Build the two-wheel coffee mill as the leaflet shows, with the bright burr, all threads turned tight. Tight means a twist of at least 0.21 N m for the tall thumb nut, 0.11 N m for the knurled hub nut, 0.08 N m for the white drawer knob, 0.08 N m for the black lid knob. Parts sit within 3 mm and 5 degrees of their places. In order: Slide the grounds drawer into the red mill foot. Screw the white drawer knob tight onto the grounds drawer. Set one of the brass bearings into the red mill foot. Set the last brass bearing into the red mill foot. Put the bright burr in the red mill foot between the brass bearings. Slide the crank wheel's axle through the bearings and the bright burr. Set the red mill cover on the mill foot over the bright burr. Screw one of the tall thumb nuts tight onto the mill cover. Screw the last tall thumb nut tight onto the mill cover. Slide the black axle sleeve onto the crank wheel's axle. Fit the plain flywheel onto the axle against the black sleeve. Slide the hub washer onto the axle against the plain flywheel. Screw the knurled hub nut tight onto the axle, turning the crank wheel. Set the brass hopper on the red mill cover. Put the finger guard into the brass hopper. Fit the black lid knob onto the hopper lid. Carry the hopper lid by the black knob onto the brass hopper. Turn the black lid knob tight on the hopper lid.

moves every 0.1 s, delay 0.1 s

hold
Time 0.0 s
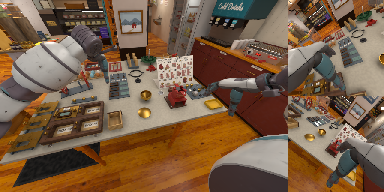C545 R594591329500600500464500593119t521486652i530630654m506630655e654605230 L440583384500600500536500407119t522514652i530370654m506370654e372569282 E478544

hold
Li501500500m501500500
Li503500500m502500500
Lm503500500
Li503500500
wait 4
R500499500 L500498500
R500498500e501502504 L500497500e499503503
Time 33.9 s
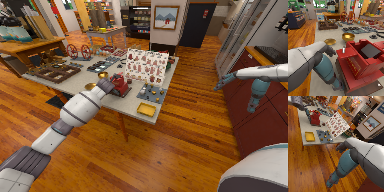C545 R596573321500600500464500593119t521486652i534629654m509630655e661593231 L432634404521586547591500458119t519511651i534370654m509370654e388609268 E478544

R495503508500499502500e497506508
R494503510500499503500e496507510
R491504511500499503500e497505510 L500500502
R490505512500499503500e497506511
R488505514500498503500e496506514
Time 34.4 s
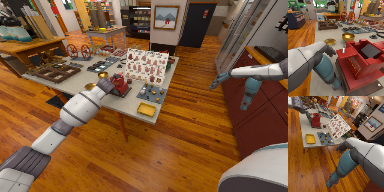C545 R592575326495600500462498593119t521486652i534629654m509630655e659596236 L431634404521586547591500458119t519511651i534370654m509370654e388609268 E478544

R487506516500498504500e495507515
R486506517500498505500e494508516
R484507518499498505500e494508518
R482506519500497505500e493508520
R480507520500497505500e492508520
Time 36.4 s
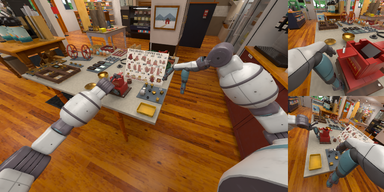C545 R542589367476597492444492582119t521486652i534629654m509630655e644599285 L431634404521586547591500458119t519511651i534370654m509370654e388609268 E478544

R472511518501498500500e491492522
R473512518501498499500e491491522
R475513518501498499500e492489521
R476512517501498498500e492488521
R478513516501498498500e493487519
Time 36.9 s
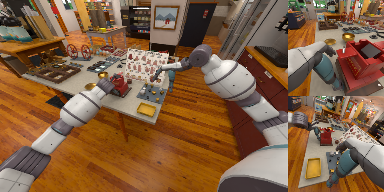C545 R530594375478597492441493580119t521486652i534629654m509630655e640595294 L431634404521586547591500458119t519511651i534370654m509370654e388609268 E478544

R480513516501499498500e494486518
R483513515502499498500e495486516
R486513515502500497500e495486515
R488513515502500497500e496485514
R490513515502500497500e496484513
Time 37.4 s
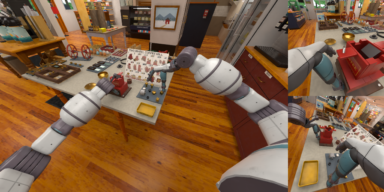C545 R522601383484598494439495579119t521486652i534629654m509630655e637588304 L431634404521586547591500458119t519511651i534370654m509370654e388609268 E478544

R492514514502500497500e497485512
R494512513502500497500e497485511
R496512513501500497500e498485510
R497511513502500497500e498485509
R499512513502500497500e498486508
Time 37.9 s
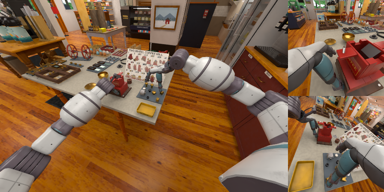C545 R519607390490599496439497579119t521486652i534629654m509630655e635580310 L431634404521586547591500458119t519511651i534370654m509370654e388609268 E478544

R500511512502500497500e499487507
R501510511501501497500e498488507
R502509510501501497500e499489506
R503508510502501497500e499490505
R503508509e499491504
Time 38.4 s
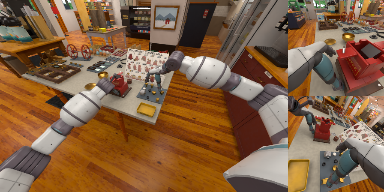C545 R520612396496600499440499580119t521486652i534629654m509630655e634573314 L431634404521586547591500458119t519511651i534370654m509370654e388609268 E478544

R503507508501500498500e500492503
R503506507501500498500e499493503
R503505506501501498500e500494502 Lt508497501
R502503505e500495502
R502504504501500499500e500496501
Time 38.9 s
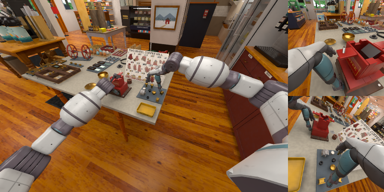C545 R521615399499600500440499580119t521486652i534629654m509630655e634570316 L431634404521586547591500458119t519511651i534370654m509370654e388609268 E478544

R502502503
hold
hold
hold
R500501501
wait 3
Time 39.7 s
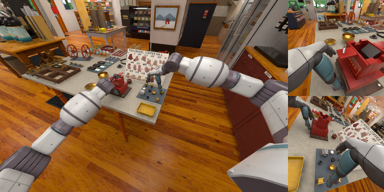C545 R522616400500600501440499580119t521486652i534629654m509630655e634570316 L431635404521586547591500458119t519511651i534370654m509370654e388609268 E478544

R491501510t500501500i500496501m500499500 L497500496
R481503521t500504501i500493501m500496500 L494499488
R470511530t500507501i500490501m500492500 L486495477500500501500
R466519533500501499500t500509501i500490500m500490500 L478489468498502502500t499501501
R467522531t500511501i500490500m500489500e461516523 L468478463496505503500t496503501e462486472
R472519528t500511500i500490500m500489500e465512519 L462467463494507504500t496504500e457476473
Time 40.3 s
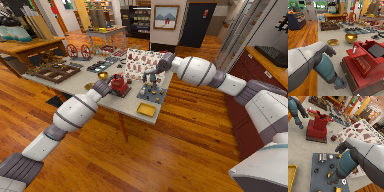C545 R510621411500600500441500580103t522495653i534617655m509621654e618577326 L425632394520587546590502457119t525510652i534370654m509370654e378608258 E478544

R481515521t500511500i500489500m500489500e475508513 L458461463493509505500t497503499e456470472
R487510513t500511500i500489500m500489500 L459461463493510506500e460470470
R495504507t500510500i500489500m500489500 L458460463493510506500e462468469
Rt500511500i500490500m500489500 L459460462492509505500e464467468
R501501500t500510500i500489500m500489500 L458461462492509505500e466467468
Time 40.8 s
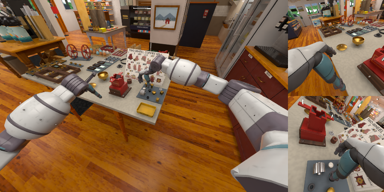C545 R503626419500600500441500581073t522510653i534602655m509606654e611579330 L407616378517592535583505445119t522513652i534370654m509370654e362597247 E478544

Rt500510500i500494500m500489500 L459461463493510505500e469467467
Rt500509500i500494500m500490500 L458462464493510505500e472467465
Rt500508500i500496500m500495500 L458460464493509505500e475465465
Rt500503500m500496500 L459461463493509506500
Rt500503500 L459462463493509506500
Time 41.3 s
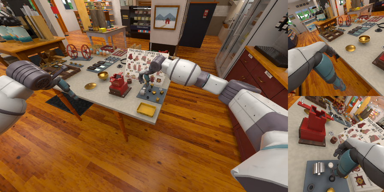C545 R503626420500600501441499581044t522525653i534589655m509590655e611579330 L383595358512597521572505431119t522514651i534370654m509370654e344577227 E478544

Rt500504499i500497499m500496499 L459463463493510505500
Rt500501500i500499500m500499500 L459462464493509505500
Rt500501500m500501500 L460462464493509505500e487469467
Ri500501500 L461463465493509505500
Rm500501500 L465467468494508505500
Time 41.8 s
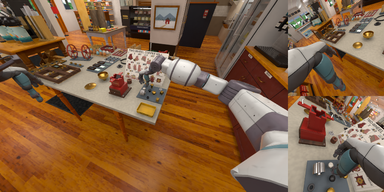C545 R503626420500600501441499581040t522528653i534588655m509588654e611579330 L363577339505600508560503420119t522514651i534370654m509370654e337562210 E478544

L470473473495507504500
L479481481496505503500
L486488488
L494495495498501501500
hold
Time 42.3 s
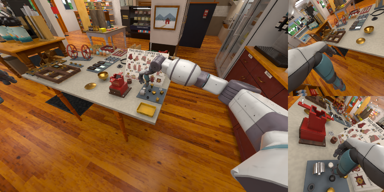C545 R503626420500600501441499581040t522528653i534588654m509588654e611579330 L351566329500600501552501415119t522514651i534370654m509370654e335557202 E478544

hold
hold
hold
hold
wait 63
R499506500
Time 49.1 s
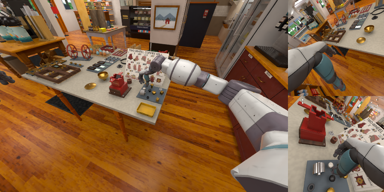C545 R503626420500600501441499581040t522528653i534588654m509588654e611579330 L350566328499600500552501414119t522514651i534370654m509370654e335557203 E478544

R499512501
R499520501
R499523502
R499525500
R500522500t500502500i500499500m500499500
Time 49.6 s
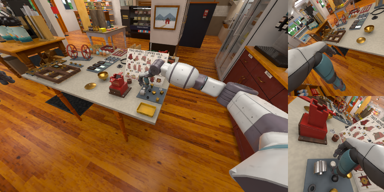C545 R503634420500600500441500581040t522528653i534588654m509588654e610582329 L350566328499600500552501414119t522514651i534370654m509370654e335557203 E478544

R500515500t500505500i500496500m500495500
R500510499t500505500
Rt500505500i500496500m500495500
Rt500504500i500496500m500495500
Rt500504500i500496500m500495500
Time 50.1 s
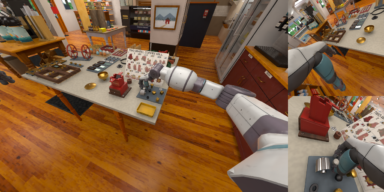C545 R503640420500600501441500581028t522534653i534583654m509582654e609585328 L350566328499600500552501414119t522514651i534370654m509370654e335557203 E478544

R500500501500499500500t500504500i500496500m500495500
Rt499504500i500496500m500495500
R500500500500501500500t499504500i500496500m500495500
R499500500500501500500t499500500i500496500m501500500
Ri500495500m500501499
